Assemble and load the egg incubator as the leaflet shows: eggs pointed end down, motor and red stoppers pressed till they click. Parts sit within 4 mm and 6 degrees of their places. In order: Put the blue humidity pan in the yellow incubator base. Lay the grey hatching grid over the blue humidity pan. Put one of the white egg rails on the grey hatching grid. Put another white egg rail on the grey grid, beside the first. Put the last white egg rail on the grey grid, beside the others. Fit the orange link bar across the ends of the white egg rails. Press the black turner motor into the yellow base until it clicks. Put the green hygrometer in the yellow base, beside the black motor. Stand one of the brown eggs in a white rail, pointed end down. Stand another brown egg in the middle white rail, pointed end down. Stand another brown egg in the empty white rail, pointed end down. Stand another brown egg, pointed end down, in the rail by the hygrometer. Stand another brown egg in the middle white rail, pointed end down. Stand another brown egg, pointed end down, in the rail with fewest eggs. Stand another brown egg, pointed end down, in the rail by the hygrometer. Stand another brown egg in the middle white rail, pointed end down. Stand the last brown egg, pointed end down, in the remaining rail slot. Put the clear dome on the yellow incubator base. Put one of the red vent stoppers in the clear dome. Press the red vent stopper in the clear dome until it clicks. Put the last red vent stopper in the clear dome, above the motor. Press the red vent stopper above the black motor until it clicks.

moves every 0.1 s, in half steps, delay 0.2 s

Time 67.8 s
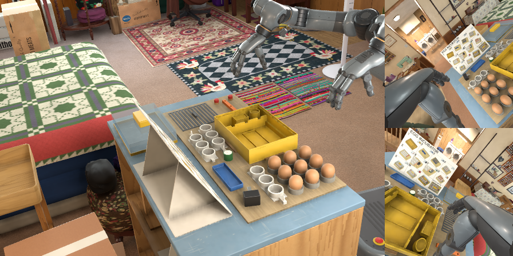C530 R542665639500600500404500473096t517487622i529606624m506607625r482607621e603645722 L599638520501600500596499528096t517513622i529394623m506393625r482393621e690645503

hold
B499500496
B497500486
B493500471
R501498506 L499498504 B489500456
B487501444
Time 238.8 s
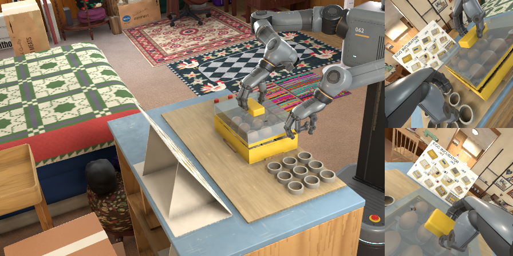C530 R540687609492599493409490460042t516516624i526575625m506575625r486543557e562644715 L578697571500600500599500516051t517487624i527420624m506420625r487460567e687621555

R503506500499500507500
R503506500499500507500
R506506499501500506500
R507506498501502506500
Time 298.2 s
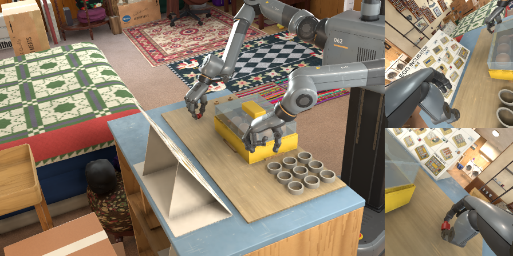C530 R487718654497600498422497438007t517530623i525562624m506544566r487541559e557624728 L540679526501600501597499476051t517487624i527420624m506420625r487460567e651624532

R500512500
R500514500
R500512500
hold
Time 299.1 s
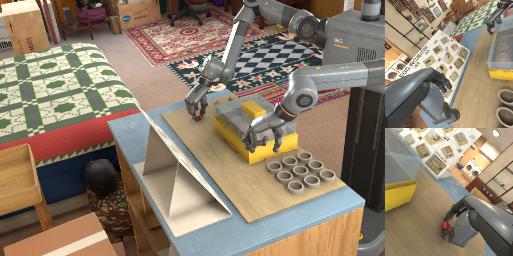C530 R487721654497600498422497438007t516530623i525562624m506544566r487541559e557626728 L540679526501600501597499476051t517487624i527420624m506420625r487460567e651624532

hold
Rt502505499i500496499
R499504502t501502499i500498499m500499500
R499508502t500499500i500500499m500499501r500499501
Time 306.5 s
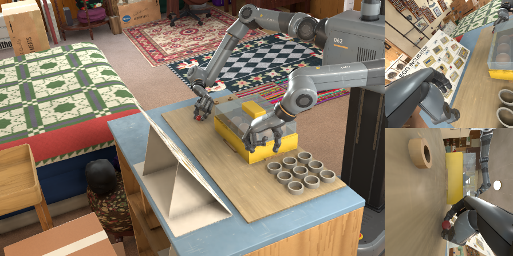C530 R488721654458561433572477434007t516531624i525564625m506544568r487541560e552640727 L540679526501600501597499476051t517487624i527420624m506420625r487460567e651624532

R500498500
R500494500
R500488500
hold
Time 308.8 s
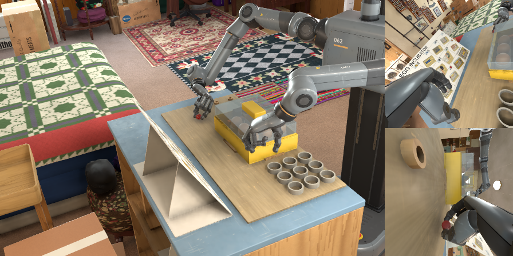C530 R488719654458561433572477434007t516531624i525563625m506544568r487541560e552639727 L540679526501600501597499476051t517487624i527420624m506420625r487460567e651624532

R509470492513514474500
R511474493514514473500
R513478493515514471500
R512484492515514471500t501506499i500494498
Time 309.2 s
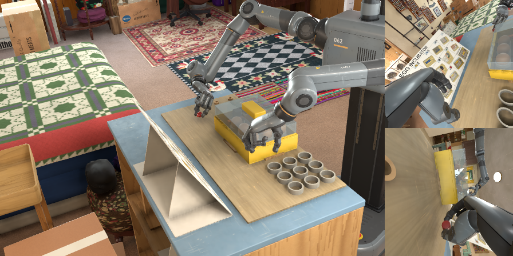C530 R490715653463572441562472427007t516531624i525563625m506544568r487541560e554633728 L540679526501600501597499476051t517487624i527420624m506420625r487460567e651624532

R511486493515516471500
R513486493515516471500m500500499
R513488493516514470500
R513488493516514470500t502507498r500500499
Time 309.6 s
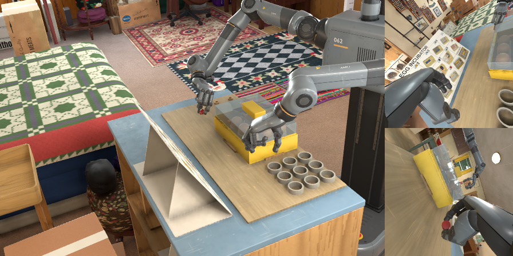C530 R493712652474585454547470417007t516530624i525563625m506544568r487541560e555629728 L540679526501600501597499476051t517487624i527420624m506420625r487460567e651624532

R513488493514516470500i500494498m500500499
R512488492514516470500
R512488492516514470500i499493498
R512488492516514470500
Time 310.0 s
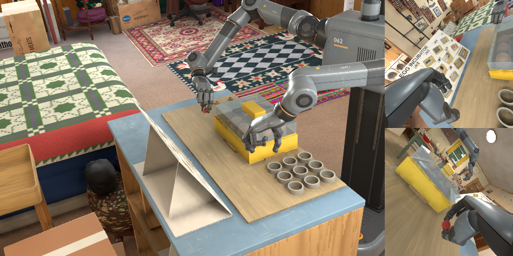C530 R496710650489594466530471409006t516531624i525563625m506544567r487541559e555629728 L540679526501600501597499476051t517487624i527420624m506420625r487460567e651624532

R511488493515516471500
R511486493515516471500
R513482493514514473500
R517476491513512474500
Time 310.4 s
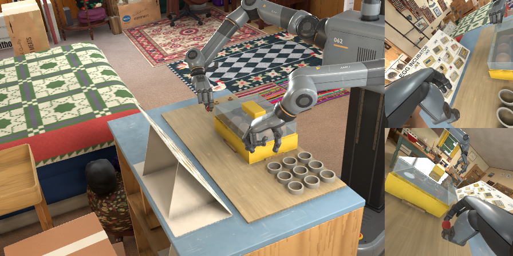C530 R499707649507597478513477404006t516531624i525563625m506544567r487541559e554629726 L540679526501600501597499476051t517487624i527420624m506420625r487460567e651624532

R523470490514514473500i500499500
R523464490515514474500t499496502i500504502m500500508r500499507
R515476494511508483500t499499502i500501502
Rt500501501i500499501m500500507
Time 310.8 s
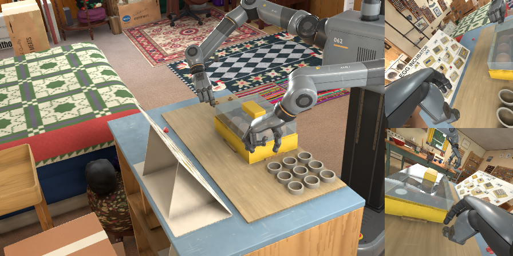C530 R504702647525596486499486401000t517537622i524557623m506544567r487541559e554628726 L540679526501600501597499476051t517487624i527420624m506420625r487460567e651624532

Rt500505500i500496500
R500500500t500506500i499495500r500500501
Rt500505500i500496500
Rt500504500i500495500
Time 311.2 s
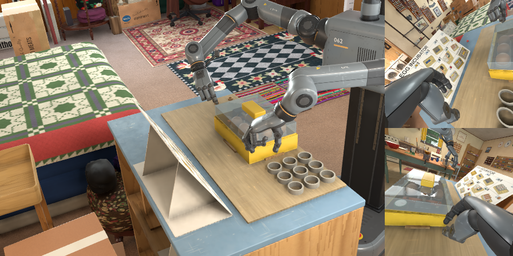C530 R505700647530595489496490401000t517538624i524556625m506544575r487540566e554628726 L540679526501600501597499476051t517487624i527420624m506420625r487460567e651624532

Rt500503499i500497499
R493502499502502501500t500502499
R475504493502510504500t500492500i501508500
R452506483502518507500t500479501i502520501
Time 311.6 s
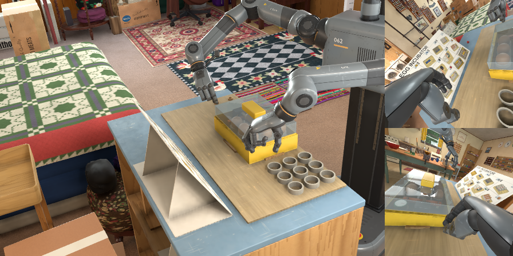C530 R505700647530595489496490401000t517541624i524553625m506544575r487540567e554628726 L540679526501600501597499476051t517487624i527420624m506420625r487460567e651624532

R429510474504526508500t500473500i502525500
R412514469506532512500
R405516465507536513500
R403516464506536515500
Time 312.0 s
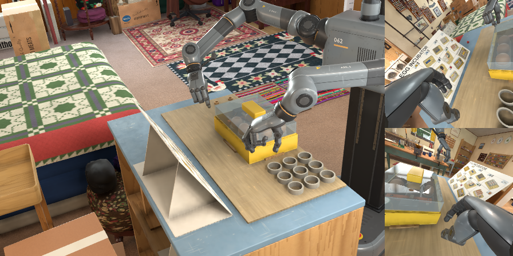C530 R493702643523596488481492402021t517521624i526573625m506544575r487540567e549633722 L540679526501600500597499476051t517487624i527420624m506420625r487460567e651624532

R405514465506536515500
R404514467506538515500
R402514466506538515500
R403516464506536515500
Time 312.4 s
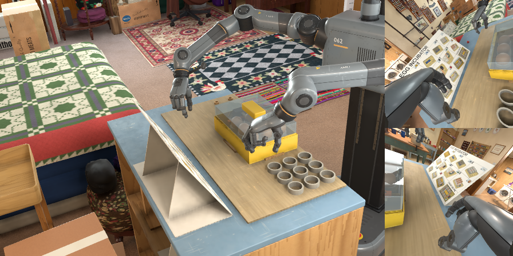C530 R471705636511599488457494410031t516513623i526579625m506544575r487540567e542640712 L540679526501600500597499476051t517487624i527420624m506420625r487460567e651624532

R405516463506536515500
R415514469507532513500
R436510477506524512500
R460504486504516508500
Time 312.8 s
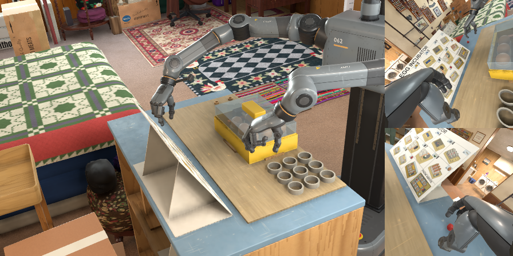C530 R451709629499600491435492424031t516513623i526579625m506544575r487540567e536645697 L540679526501600500597499476051t517487624i527420624m506420625r487460567e651624532

R482500494502508504500
hold
hold
hold
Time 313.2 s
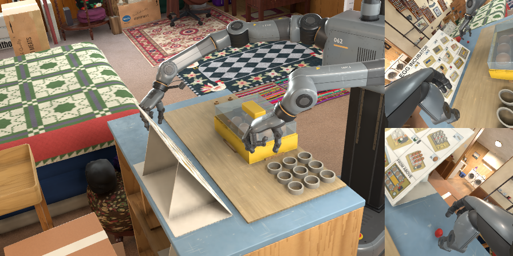C530 R443710626494600494429491430031t516513623i526579625m506544575r487540567e535646691 L540679525501600501597499476051t517487624i527420624m506420625r487460567e651624532

hold
Ri500501500
Rt500495501i501507501m500500508
Rt500487501i501513502m500510530
Rt500479500i502522500m500538546
Rt501479498i502520498m500560540
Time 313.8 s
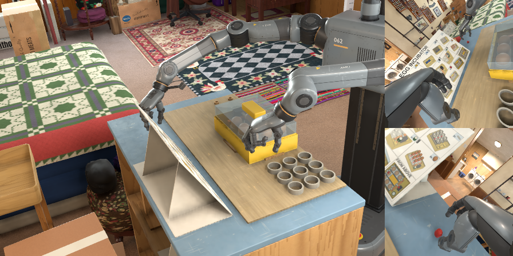C530 R443710626493600494429491430036t516511624i527583625m506543579r487540567e535646692 L540679526501600501597499476051t517487624i527420624m506420625r487460567e651624532

R500500500i501513497m500547522
Rm500528503
Rm500512499
Rm500508499
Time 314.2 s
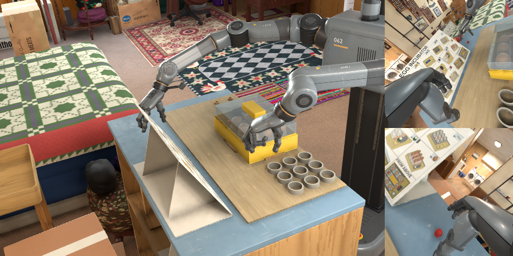C530 R443710626493600494429491430096t517489622i529605624m506598626r487540567e535646692 L540679526501600501597499476051t517487624i527420624m506420625r487460567e651624532

R500502500t500503501i500496501m500495500
R500506500503498502500t500509502i499490501m500488500
R498508499505496504500t500514502i499489501
R498508499506496502500t500515501i499488500m500489500
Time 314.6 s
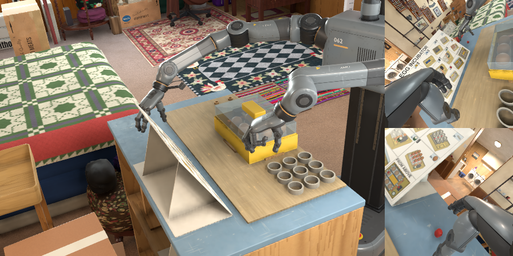C530 R443710626493600494429491430096t517489622i529603624m506602625r487540567e535646691 L540679526501600501597499476051t517487624i527420624m506420625r487460567e651624532

R498510499506496502500t499511500i499489500m500488500
R498510499506494502500t499509499i499489500m500488500
R500510497506494502500t500510500i499489500m500488500
R498508499506496502500t500511500i499489500m500489500
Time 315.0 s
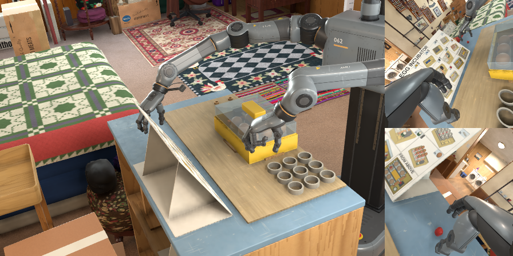C530 R442712626491600498431493428066t517505624i527588625m506587625r487540567e535648689 L540679526501600501597499476051t517487624i527420624m506420625r487460567e651624532

R498508499506496502500t500511500i499490500m500495500
R500510497506496502500i500495500m500496500
R500510497506496502500t500502500i500497500
R498508499508494503500i500498500
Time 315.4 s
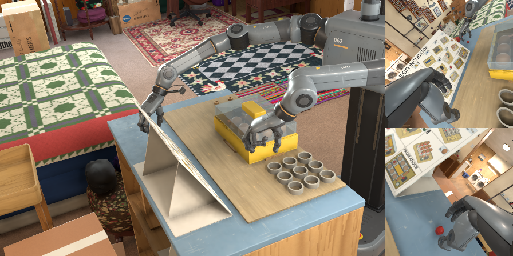C530 R442715626490599502434495425042t517517624i526575625m506576625r487540567e535649687 L540679526501600501597499476051t517487624i527420624m506420625r487460567e651624532

R498508499506494502500t500504499i500496499m500496499r500500498
R498510499506496502500t500502500i500500499m500499500r500499500
R498510499505496504500t500501500i500501500r500500501
R498508499505494504500r500500501
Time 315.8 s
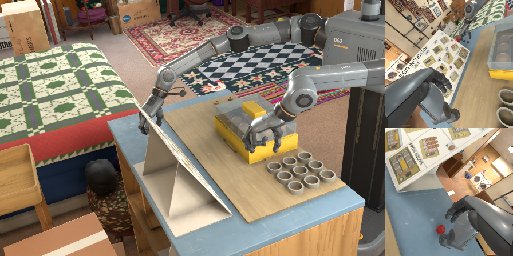C530 R442717626488599507437498422036t517520623i526572624m506573624r487540566e534650685 L540679526501600501597499476051t517487624i527420624m506420625r487460567e651624532

R498508499506496502500m500501500
R500510497506496502500
R500508497506496502500
hold
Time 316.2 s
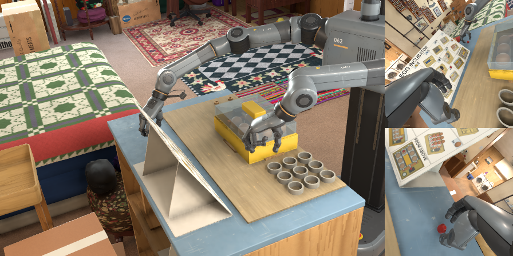C530 R441719625486598510440500420037t517520624i526574625m506573625r487540567e534651683 L540679526501600501597499476051t517487624i527420624m506420625r487460567e651624532

hold
hold
R499502502
R499506502
